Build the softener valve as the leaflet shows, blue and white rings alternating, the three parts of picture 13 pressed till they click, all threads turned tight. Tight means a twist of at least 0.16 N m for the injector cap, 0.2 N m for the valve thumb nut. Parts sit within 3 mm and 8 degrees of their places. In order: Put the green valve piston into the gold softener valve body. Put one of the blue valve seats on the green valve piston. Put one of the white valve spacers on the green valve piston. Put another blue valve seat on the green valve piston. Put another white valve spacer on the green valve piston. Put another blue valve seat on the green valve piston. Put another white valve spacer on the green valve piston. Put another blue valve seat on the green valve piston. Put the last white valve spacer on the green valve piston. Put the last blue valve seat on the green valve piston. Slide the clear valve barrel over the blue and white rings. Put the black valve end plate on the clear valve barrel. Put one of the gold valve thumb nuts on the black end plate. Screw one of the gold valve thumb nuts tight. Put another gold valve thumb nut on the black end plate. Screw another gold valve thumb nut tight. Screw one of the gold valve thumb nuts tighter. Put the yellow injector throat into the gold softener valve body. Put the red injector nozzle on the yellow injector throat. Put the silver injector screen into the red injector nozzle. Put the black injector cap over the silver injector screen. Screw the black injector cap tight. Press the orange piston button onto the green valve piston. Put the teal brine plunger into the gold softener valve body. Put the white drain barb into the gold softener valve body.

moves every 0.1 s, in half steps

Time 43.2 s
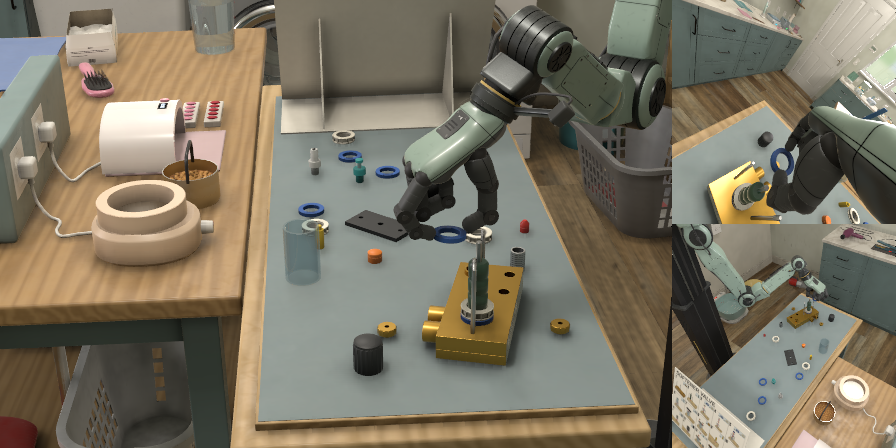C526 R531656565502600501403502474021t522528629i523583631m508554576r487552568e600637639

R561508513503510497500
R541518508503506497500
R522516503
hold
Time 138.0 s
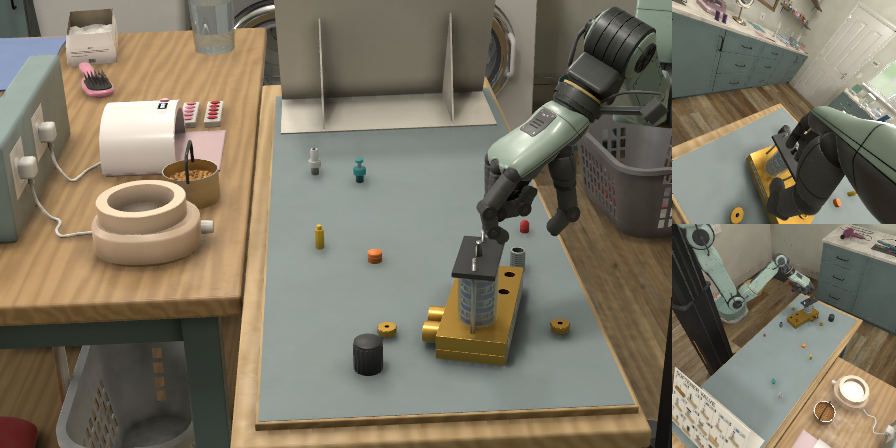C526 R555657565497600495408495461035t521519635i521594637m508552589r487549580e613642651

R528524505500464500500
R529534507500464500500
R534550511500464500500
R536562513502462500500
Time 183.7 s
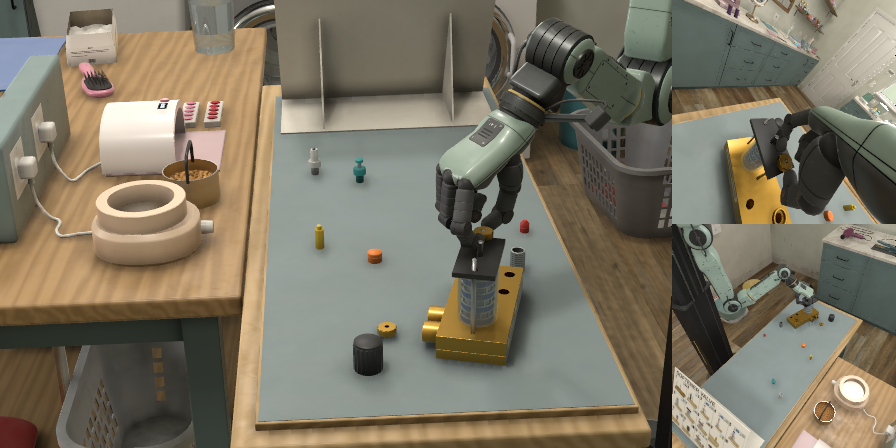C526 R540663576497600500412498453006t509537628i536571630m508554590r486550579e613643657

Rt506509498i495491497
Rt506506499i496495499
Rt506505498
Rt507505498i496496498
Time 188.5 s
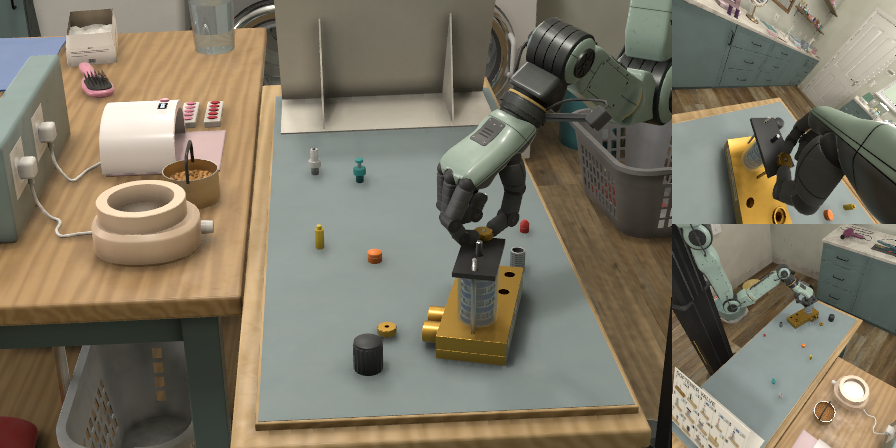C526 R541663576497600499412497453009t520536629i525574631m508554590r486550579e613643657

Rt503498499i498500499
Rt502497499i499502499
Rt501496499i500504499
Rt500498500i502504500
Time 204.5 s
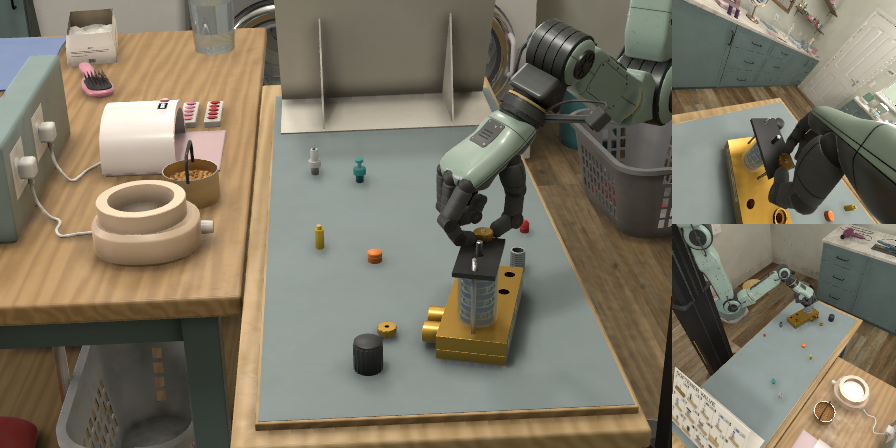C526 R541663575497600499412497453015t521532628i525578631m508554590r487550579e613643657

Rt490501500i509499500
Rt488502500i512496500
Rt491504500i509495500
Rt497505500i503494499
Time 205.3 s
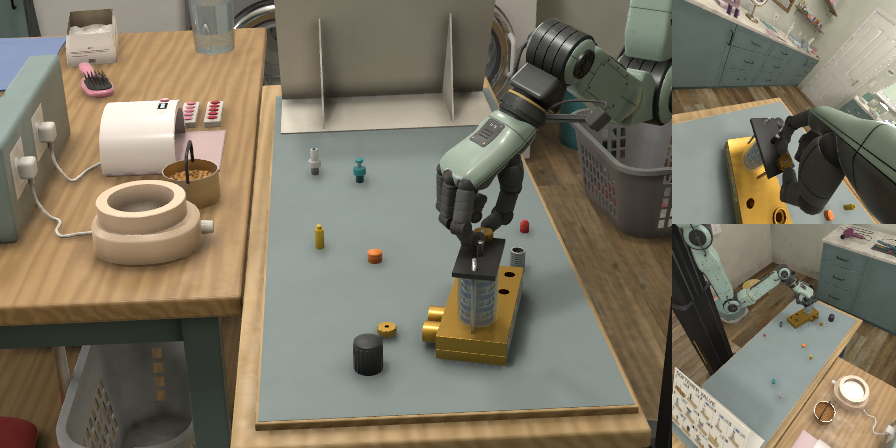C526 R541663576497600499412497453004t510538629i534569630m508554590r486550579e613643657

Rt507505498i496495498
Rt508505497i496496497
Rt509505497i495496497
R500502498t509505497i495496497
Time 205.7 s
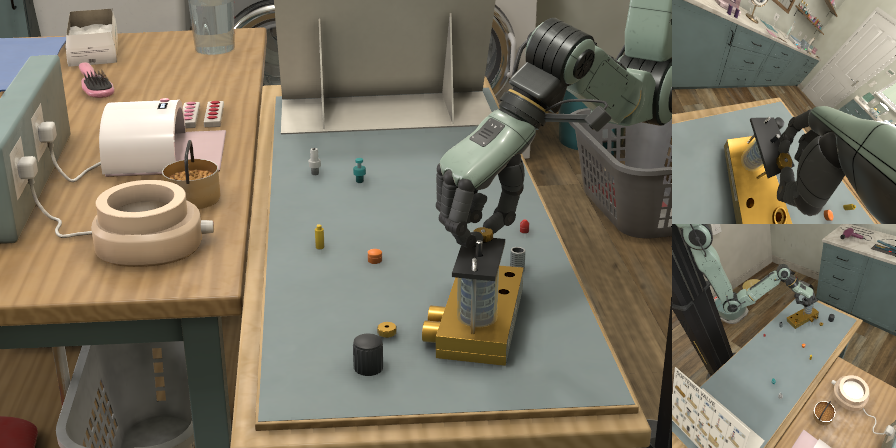C526 R541663576497600499412497453007t515537629i530572631m508554590r486550579e613643657

Rt509505497i495495497
Rt508505497i496494497
Rt507505497
Rt503505497i499494497
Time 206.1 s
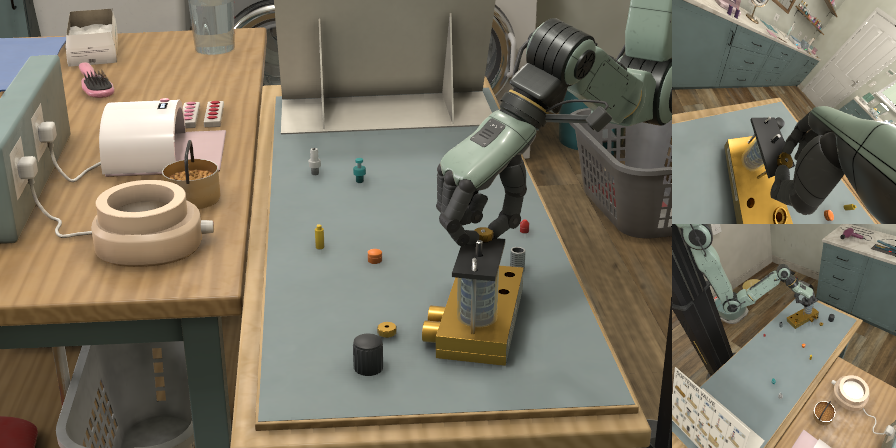C526 R541663576497600499412497453009t522535629i524574631m508554590r486550579e613643658

Rt502501498i500498498
Rt501497499i500503500
Rt500496499i500504500
hold
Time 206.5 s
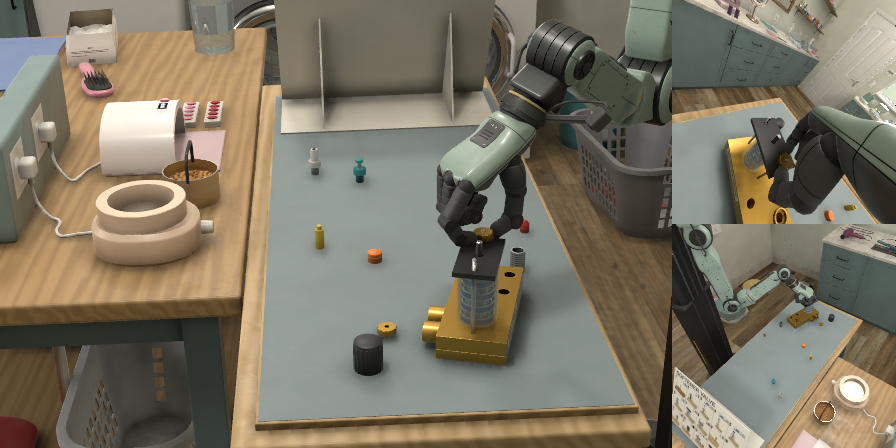C526 R541664576497600499412497453015t522532628i524577630m508554590r486550579e613643657

hold
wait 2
Ri500501500
Ri499503500m500499500r500499500
hold
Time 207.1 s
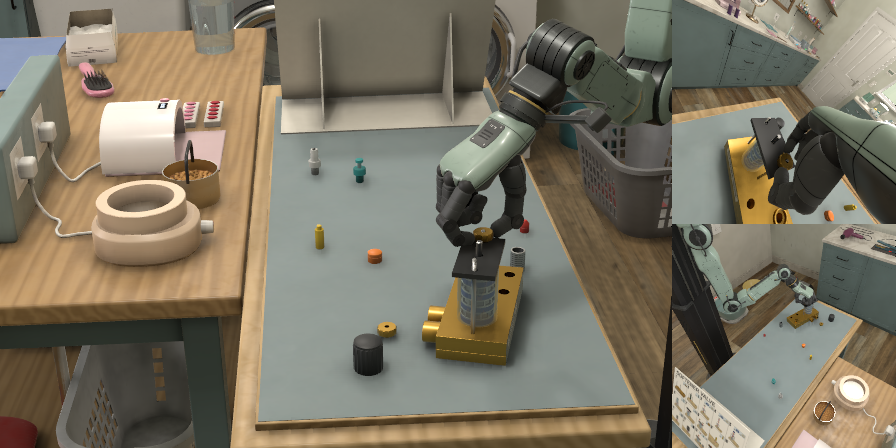C526 R541664576497600500412497453016t522531628i523580631m508553590r487549580e613643657

R500496500t500499500i499503500m500499500
R498480501t500496501i499505500
R492464500t500492501i499508500
R465464500500496500500t499490505i498509504
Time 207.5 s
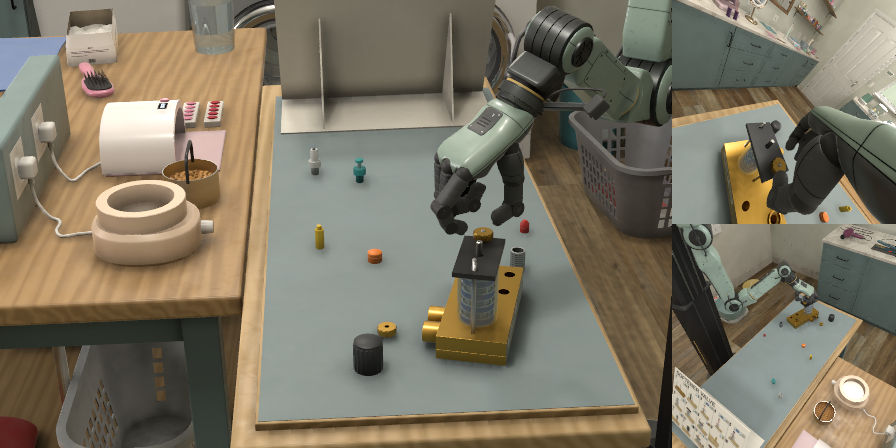C526 R540659576497600499412497453023t522527629i522586631m508553590r487549580e611642656

R436476499500492498500t497492506i498508506
R419498494500492498500t497495505
R412518489500492498500
R413532485500490498500
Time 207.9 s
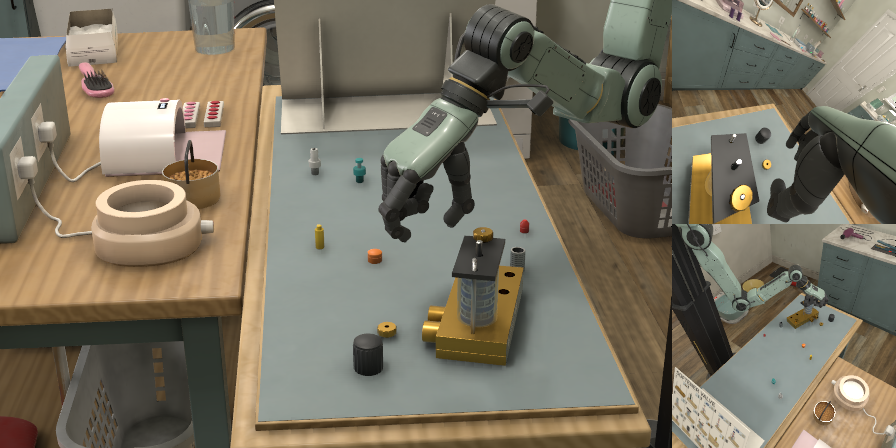C526 R521659574500600500415500447036t519518635i520594637m508553590r487549579e601640649

R421544485500488500500
R441564488498490500500t502500500
R461580492498492501500
R478582497500494502500
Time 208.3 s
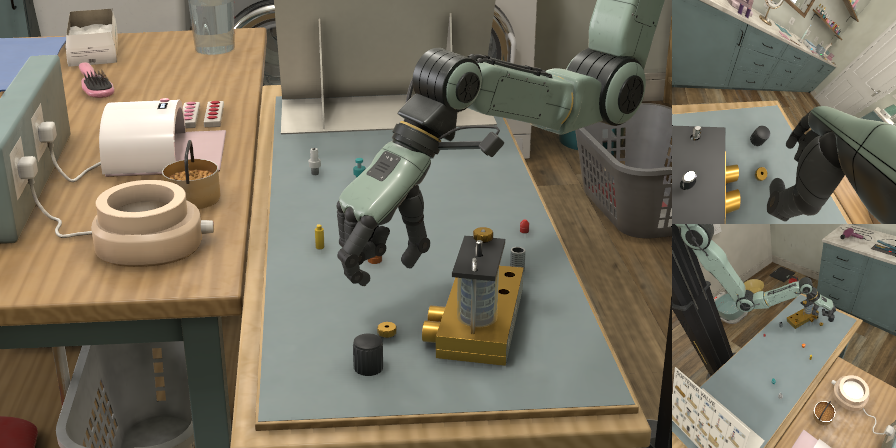C526 R509674572501600501420501440036t520518635i520594637m508553590r487549579e594637646

R490576500500496502500
R498566500
R500552500
R502530500
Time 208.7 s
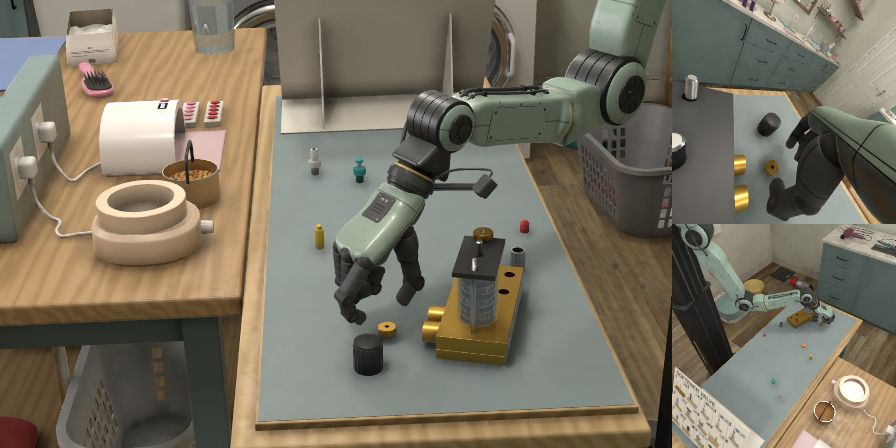C526 R508687571501600500420501440036t520518635i520594637m508553590r487549579e595638648

hold
hold
hold
R500506498t501504494i501497494
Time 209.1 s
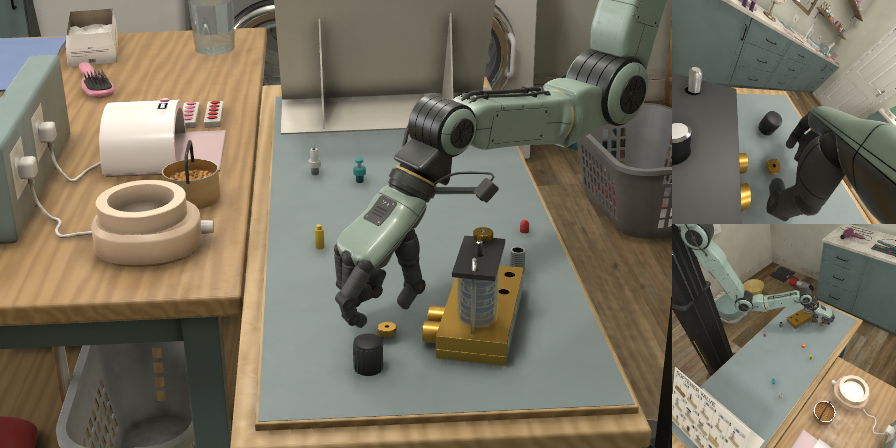C526 R508687572500600500420500440036t520518635i520594637m508553590r487549579e595638648

R502514499t502505494i502495494
R502520499t501505495i501495496
R502524499t501503498i501495499
R500522498t500502499
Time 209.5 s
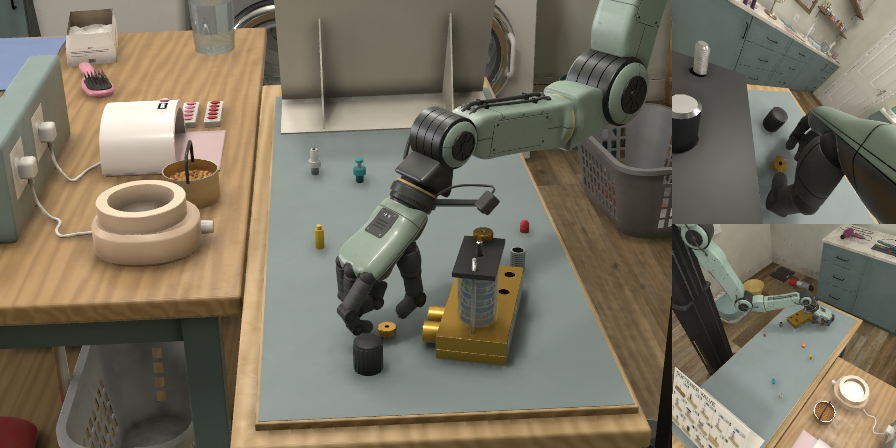C526 R509692571500600500420500440026t522525629i522587631m508553590r487549579e596638648

R500520500t500502500i500495500
R500516500498498501500t500502500i500495500
R500510500t500505500i500495500
R500504500500500500500i501495500
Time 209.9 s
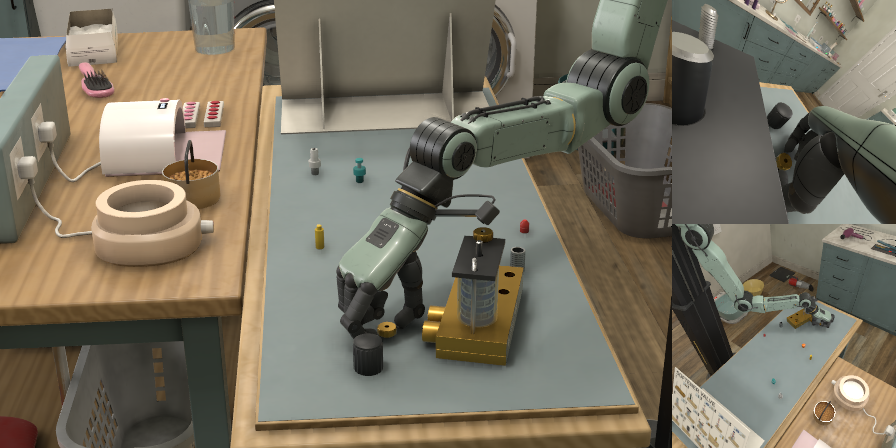C526 R508695571500600499421499439019t522528629i523581631m508553590r487549579e596638648

Rt501504500i501495500
Rt500503500i500495500
Rt500503500i500495500
Rt500503500i501495500
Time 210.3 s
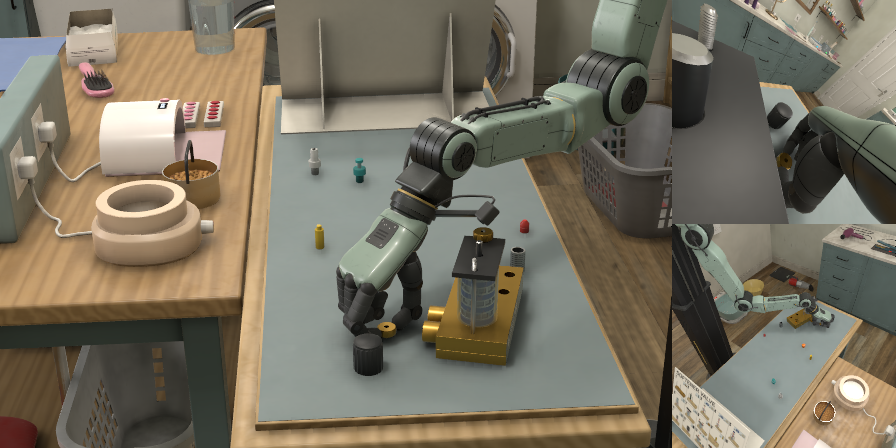C526 R509695571500600500421500439012t522532629i524575631m508553589r487549579e596638648

Rt500504500i501495500
Rt500501499i500498499
Rt500502498i500497497m500500498r500500498
Rt501505497i501495496m500500496r500500496
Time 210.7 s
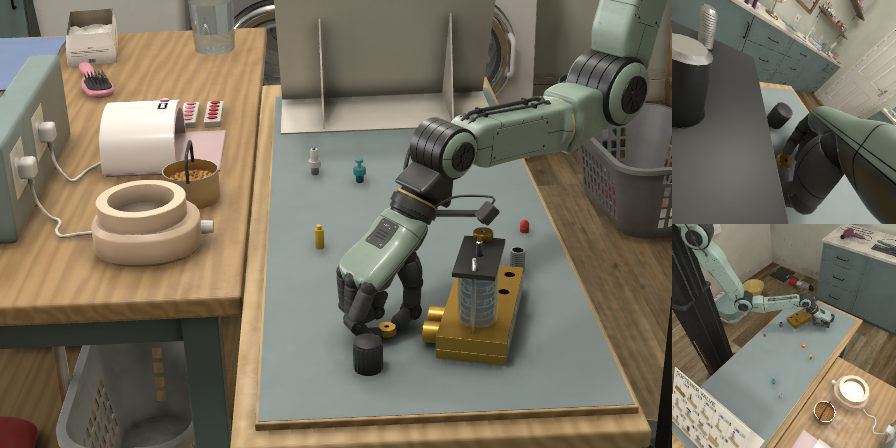C526 R509695571500600500421500439010t522534628i524573630m508553588r487549578e596638648

hold
R500496500t500505499i501494498m500500496r500500497
R500480500i501493498m500500496r500500497
R500458500m500500496r500500497
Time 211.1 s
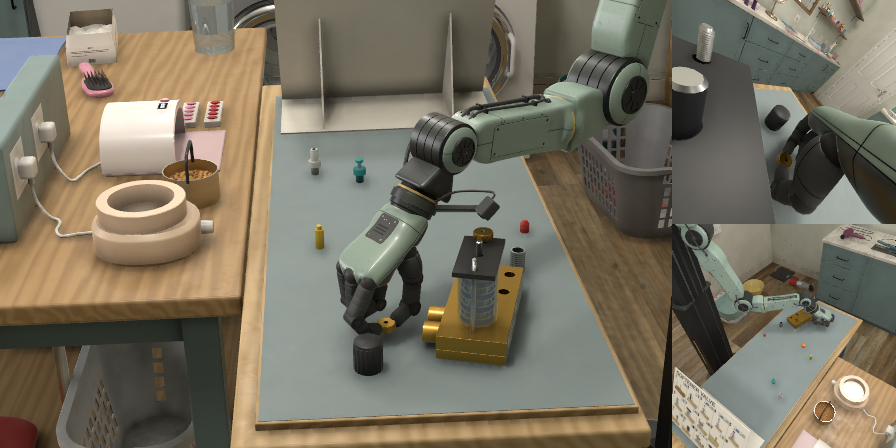C526 R509692571500600499421500439009t523535629i524574631m508553583r487549574e596638648

R502438500t500504498m500500496r500501497
R502424499m500500496r500501497
R507414496500502500500
R514408493500504500500m500500497r500501497
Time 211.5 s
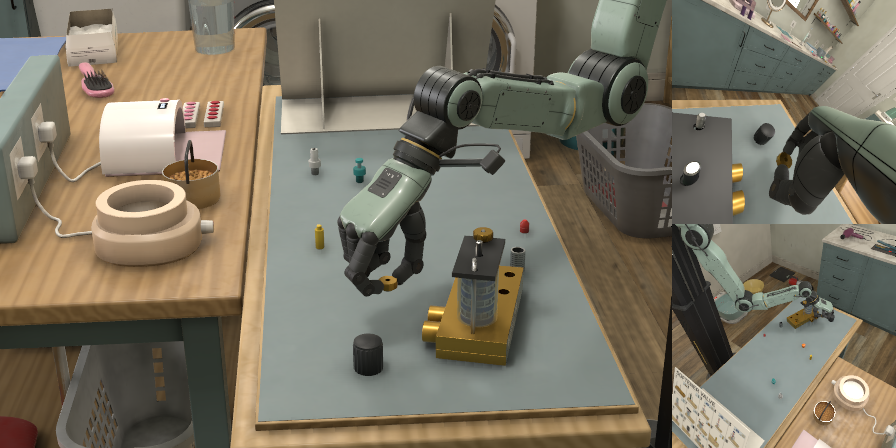C526 R510675570499600499420499440009t523535629i524574631m508553578r487550570e596638647

R531414485500506498500
R549426475502510499500m500501498r500501498
R564440466502512499500
R573452462500514498500
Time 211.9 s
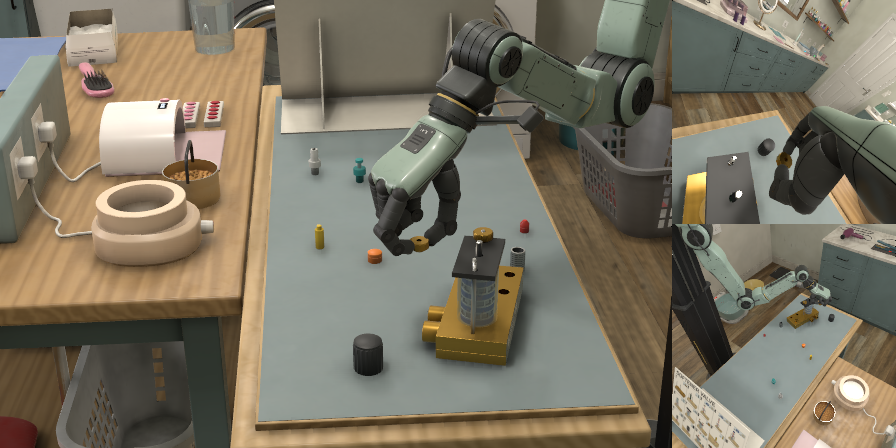C526 R521659565499600499416499447009t523535629i524574631m508554576r486551568e597637644

R574466461500514498500
R565480463500512500500
R549502469500508500500
R534518478500504498500
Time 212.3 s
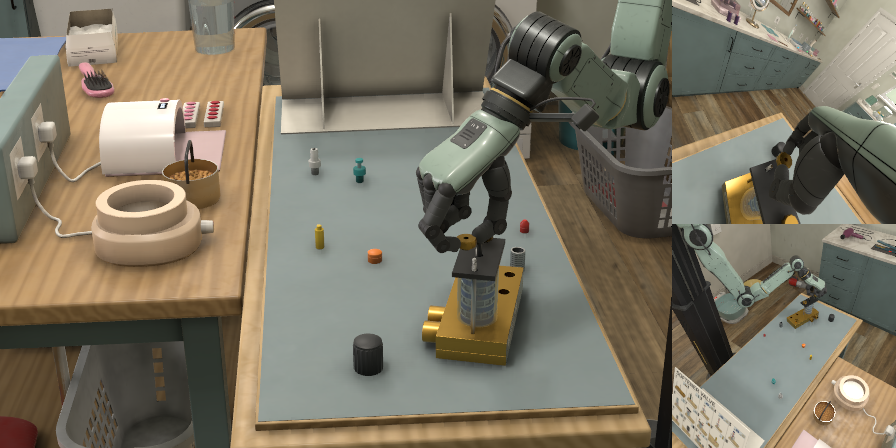C526 R533656558499600499412498453009t523535629i524574631m508554576r486551568e602637640

R517514488
hold
hold
R500500502
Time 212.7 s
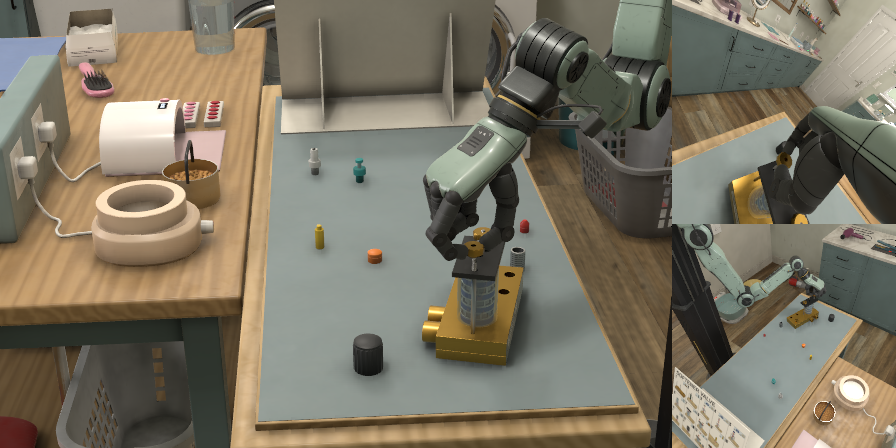C526 R535658556500600499411499454009t523535629i524574631m508554576r486551568e603638640

hold
R501502502504500501500
R501504502506500501500
R501504502
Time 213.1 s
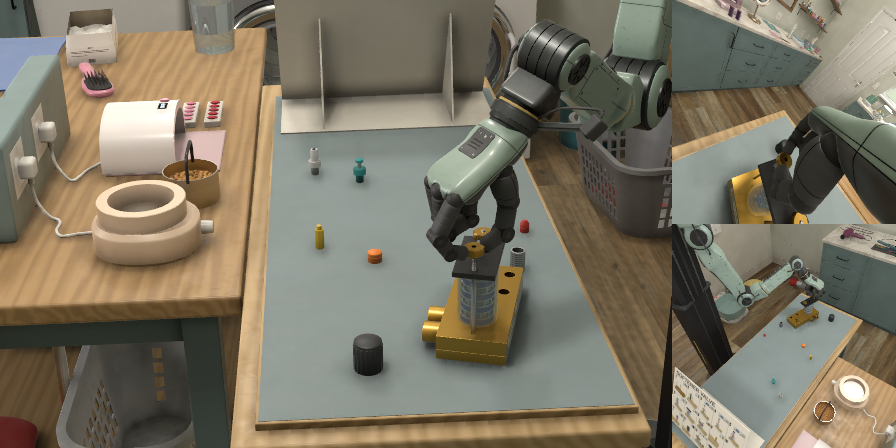C526 R536659557499600502411500454009t523535629i524574631m508554576r486551568e603637640

R500504502
R500504500
R500506500
R500506500
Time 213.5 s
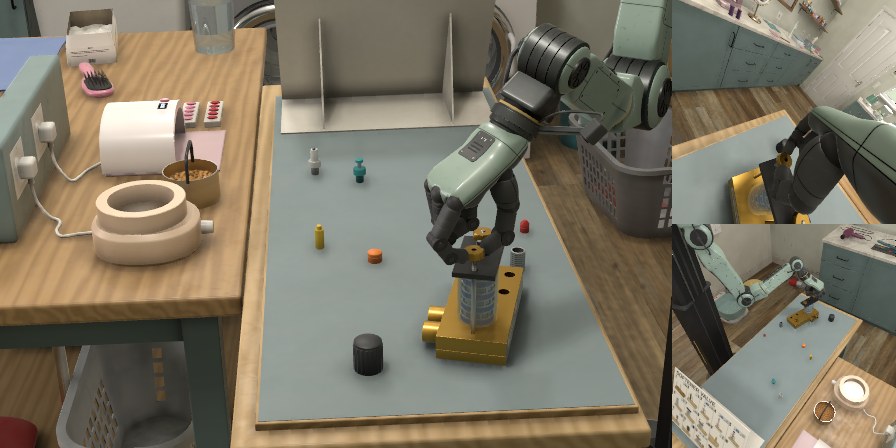C526 R536660557499600502411500454009t523535629i524574631m508554576r486551568e603638640

R500506500
R500504500
R500506502
R500508502
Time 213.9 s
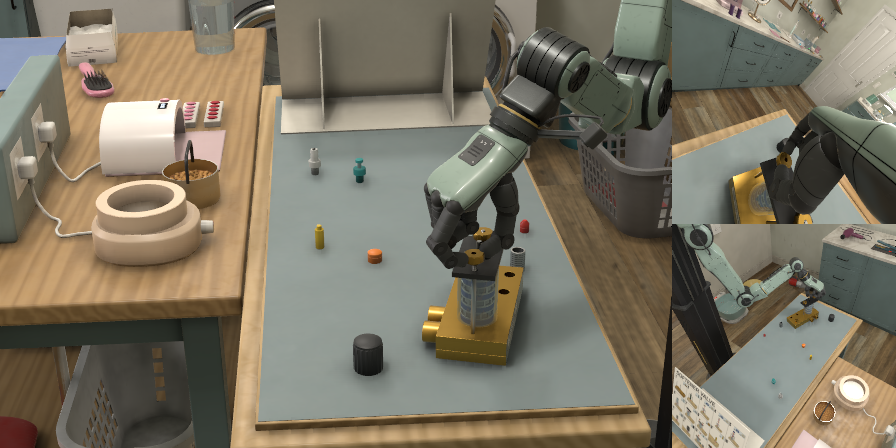C526 R536661557499600502411500454009t523535629i524574631m508554576r486551568e603638641

R500510500
R500508500
R500506500
hold
hold
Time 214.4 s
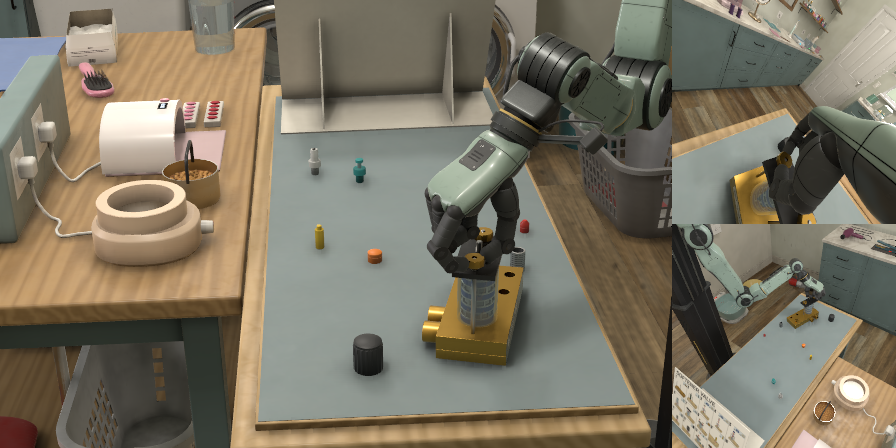C526 R536663557499600502411500454009t523535629i524574631m508554576r486551568e604638641

R500500500
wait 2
Rt501506498i501494498m500500501r500500501
Rt500500499i500502499m500500502r500499502
Rt500497500i500505500m500500503r500499503
Rt497498500i504504500m500500503
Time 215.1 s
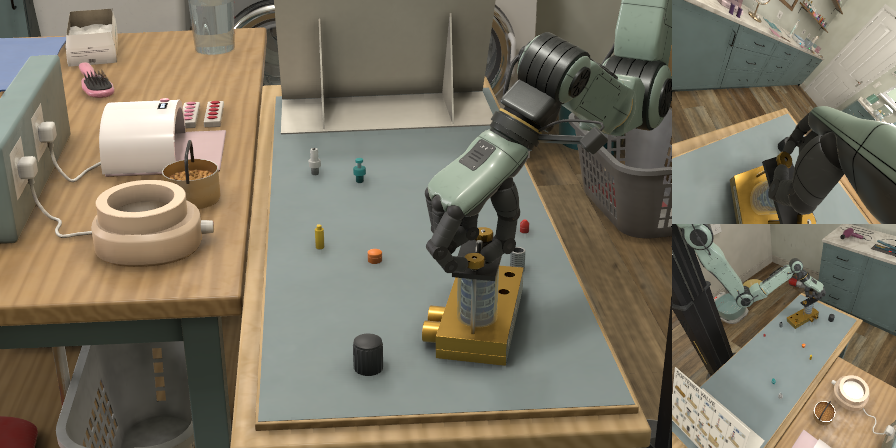C526 R536663557499600502411500454012t523534629i524576631m508554578r487550570e604638641

Rt491500500i509500500m500500503r500500502
Rt487502500i512496500r500500502
Rt487504500i510495500m500500502r500500502
Rt494505500i505495500r500500502
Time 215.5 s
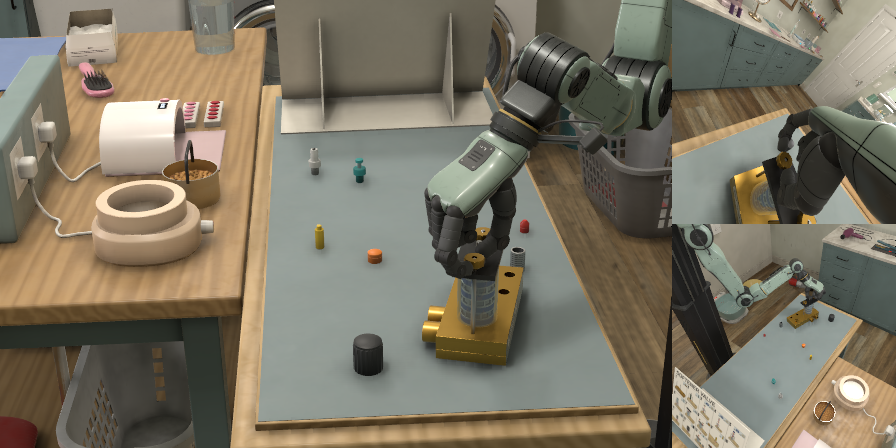C526 R536663557499600502411500454010t510535629i537575631m508554581r486550573e604638641

Rt501507499i499493498m500500502
Rt505509498i495491497
Rt507507499r500500501
Ri496494498
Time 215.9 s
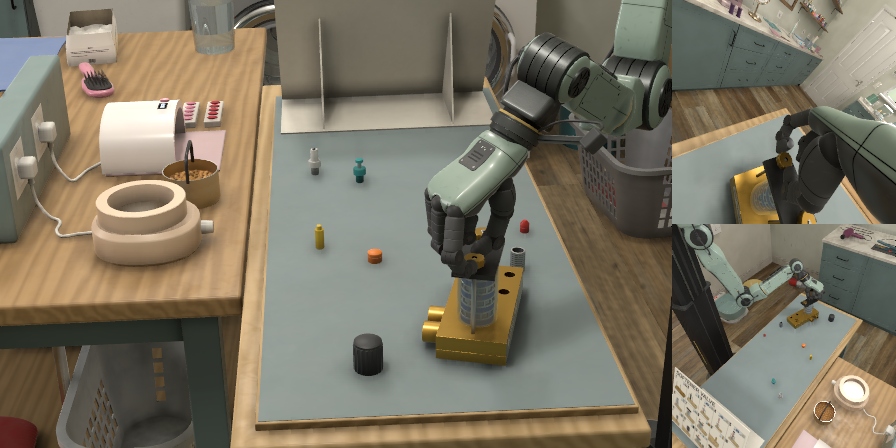C526 R536663557499600502411500454002t510540629i536569630m508554583r486550574e604638641

Rt507505498i496495498m500500501
Rt507504497i494495497
Rt508504497i494495497
Rt509505497i494495497
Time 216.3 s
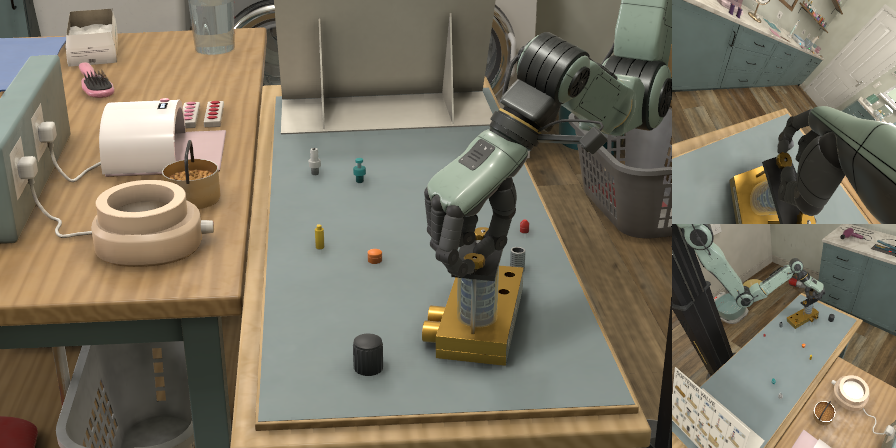C526 R536663557499600502411500454006t513538629i532571631m508554584r486550575e604638641

Rt510505497i495495497
Rt509506497i495494497r500500501
R498502500t508506497i496493497
Rt504499499i497499499
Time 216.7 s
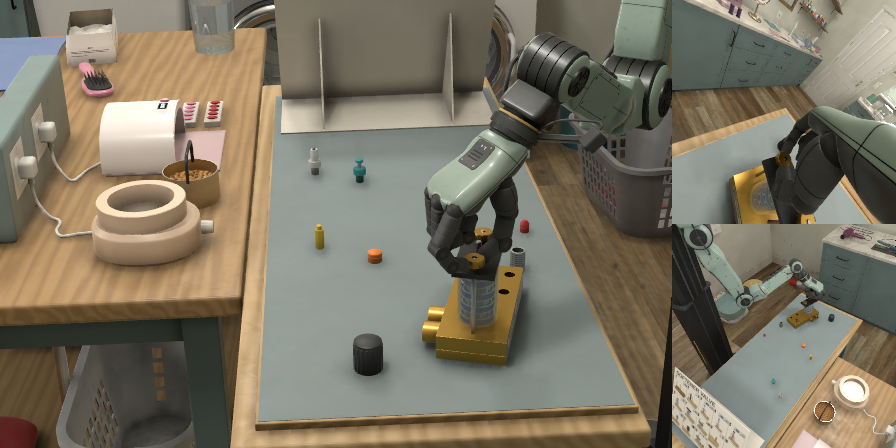C526 R536663557499600502411500454009t520536630i526574632m508554584r486550575e604638641

Rt502499499i499502499
Rt501498499i500504499
R500500498t499498500i502503500
Rt494499500i506501500
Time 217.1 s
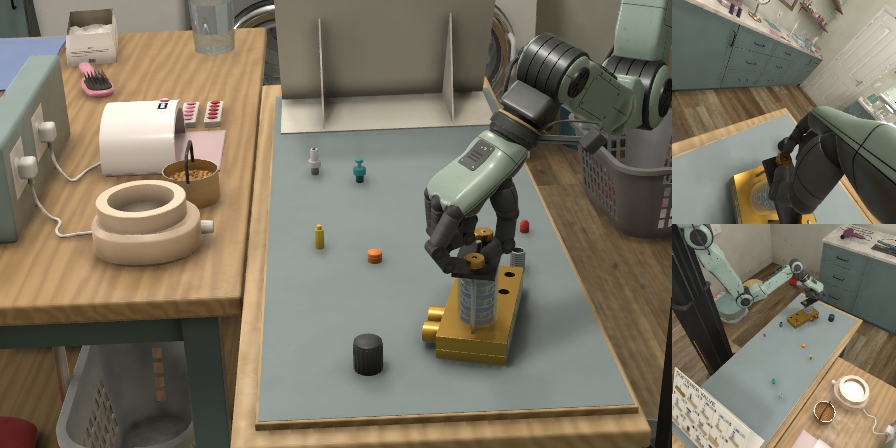C526 R536663557499600502411500454013t522533629i524578631m508554584r486550575e604638641

Rt489501500i511498500
Rt487503500i512495500
Rt491504500i508494500
Rt498506499i501493499
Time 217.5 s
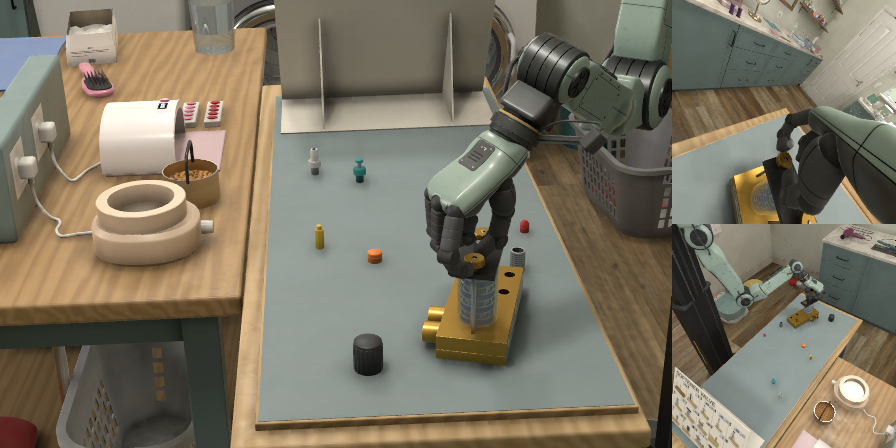C526 R536663557499600502411500454009t509536629i538573631m508554584r486550575e604638641

Rt504509498i496492498
Rt506509498i495492497
Rt506506499i496494498
Rt507505499i496495498
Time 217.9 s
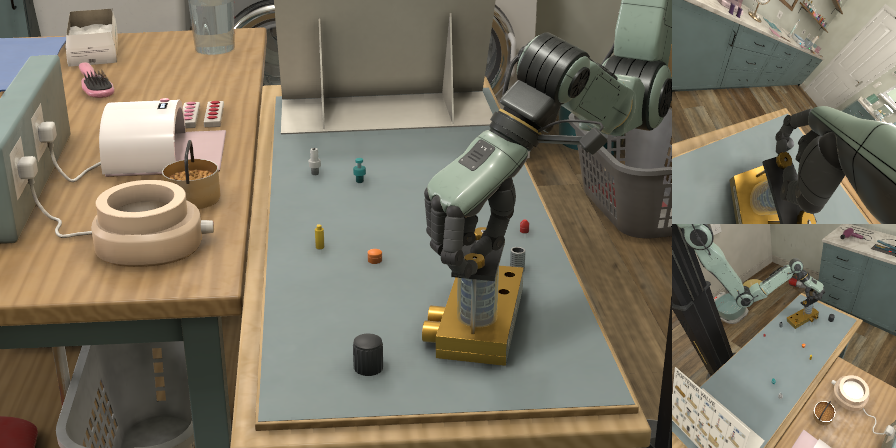C526 R536663557499600502411500454002t510540629i536569631m508554584r486550575e604638641

Rt507504498i495495497
Rt508504498i494495497
Rt508504497i494495496
Rt509505497i494495497
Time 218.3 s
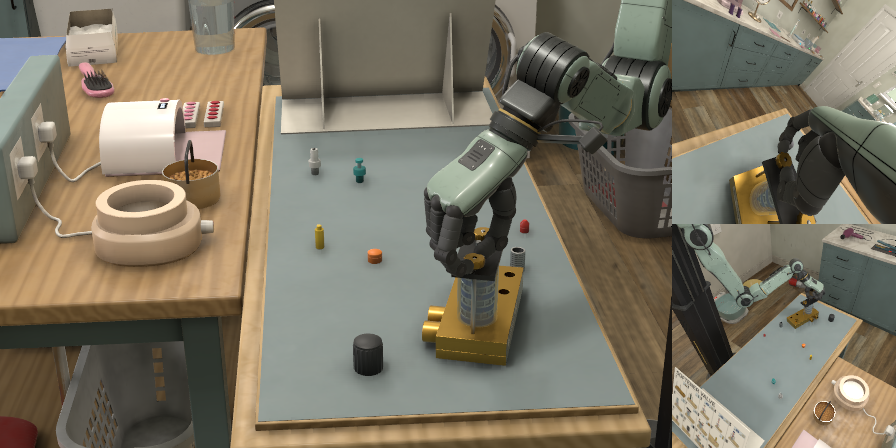C526 R536663557499600502411500454006t515537629i531572631m508554584r486550575e604638641

Rt509506497i495495497
Rt508506497i496494497
hold
Rt502499499i498501499
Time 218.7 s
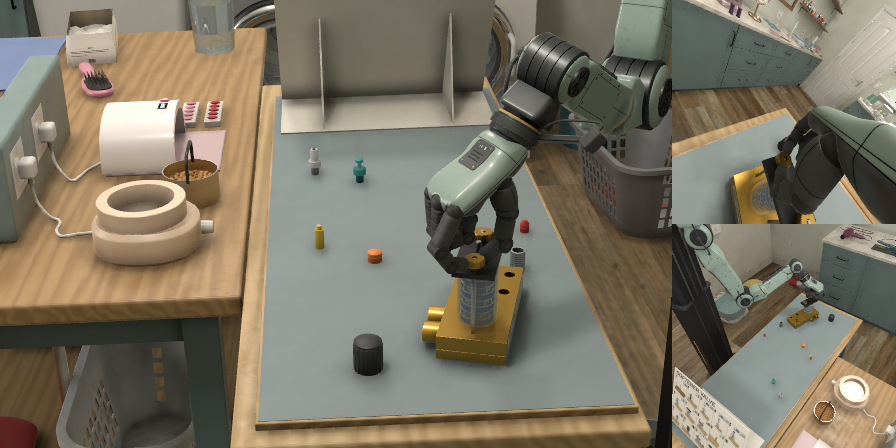C526 R536663557499600502411500454009t522536629i524574631m508554584r486550575e604638641

Rt501498499i499504499
Rt500497499i500504499
Rt496499500i504502500
Rt491500500i510499500
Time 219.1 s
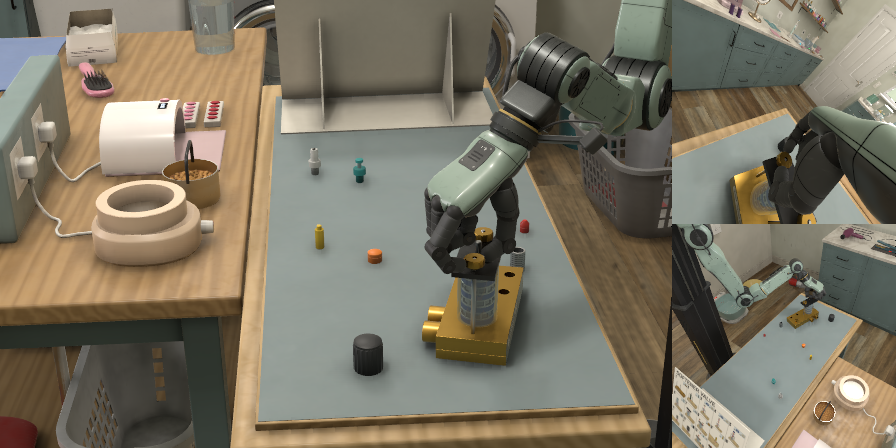C526 R536663557499600502411500454014t522533629i525578631m508554584r486550575e604638641

Rt487503500i513496500
Rt489504500i510495500
Rt495505500i503494500
Rt502507499i498492499
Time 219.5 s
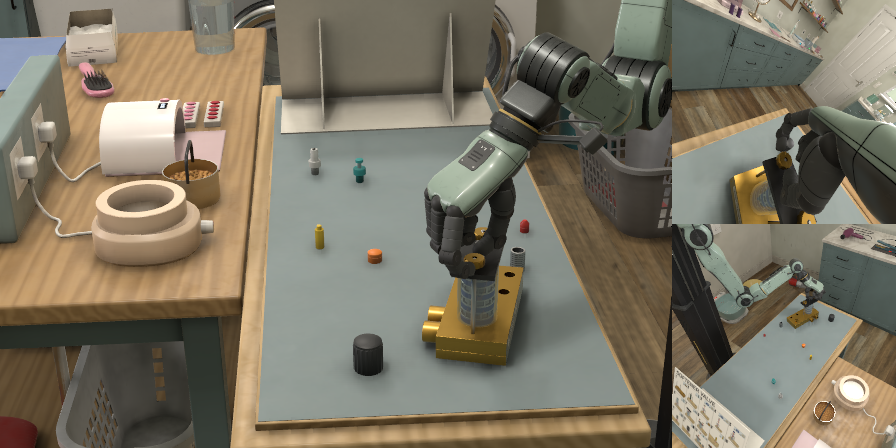C526 R536663557499600502411500454007t508537629i538573631m508554584r486550575e604638641

Rt506509498i495491497
Rt506507499
Rt506506498i495494497
Rt507505498i495495497
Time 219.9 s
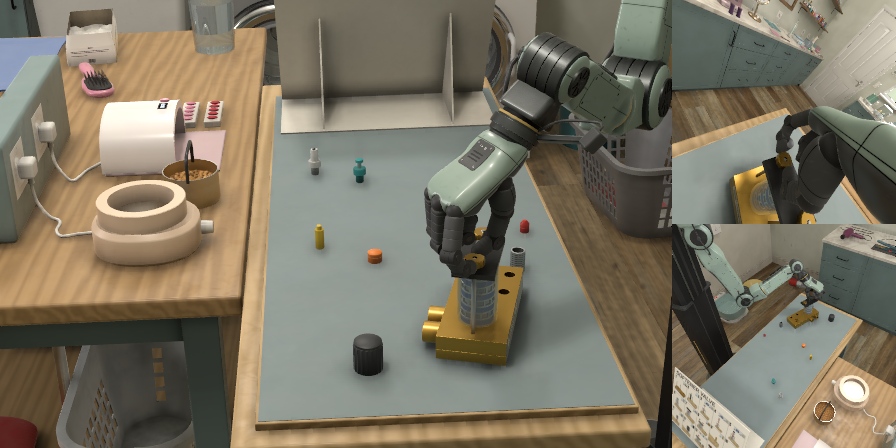C526 R536663557499600502411500454003t511540629i535570631m508554584r486550575e604638641

Rt508504497i495495497
Rt508504498i494495497
Rt509505497i494495497
Rt509506497i494495497
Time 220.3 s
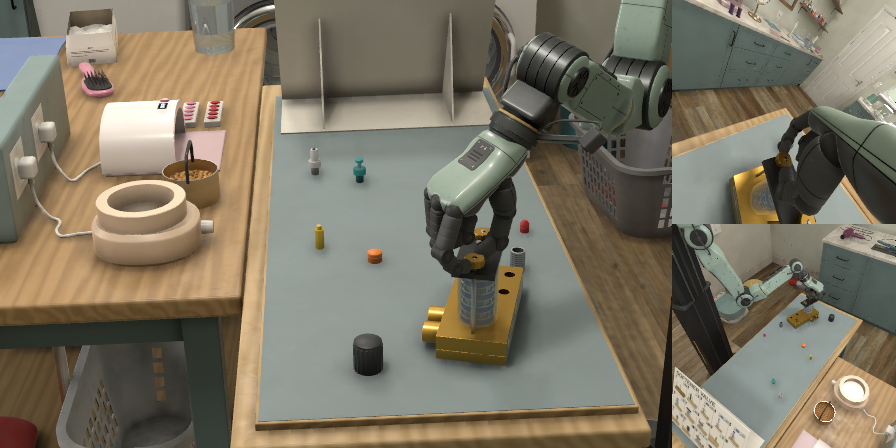C526 R535663557499600502411500454007t517537629i529573632m508554584r486550575e604638641

Rt509506497i496494497
Rt507506497i497493497
Rt503499499i498500499
Rt502498499i499502499
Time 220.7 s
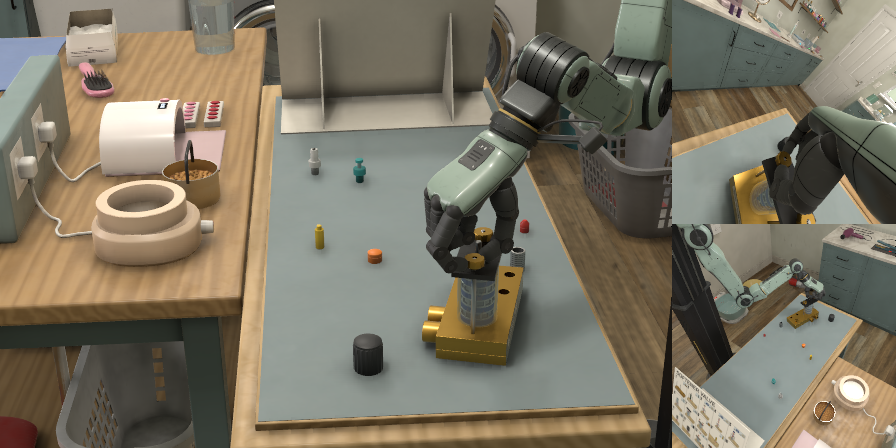C526 R536663557499600502411500454010t522535629i524575631m508554584r486550575e604638641

Rt501497499i500504499
Rt498498500i502503500
Rt493500500i508500500
Rt488502500i512497500
